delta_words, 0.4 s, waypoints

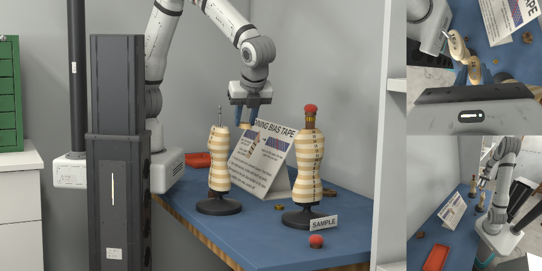R 115 224 1580, -10 85 51, 98 0 20, 31. Base. Camera 495, 0 17 99, 100 -1 0

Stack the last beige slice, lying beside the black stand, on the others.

R left 40 up 69 away 41 tipaway 1 ccw 8 close 30 B500500500
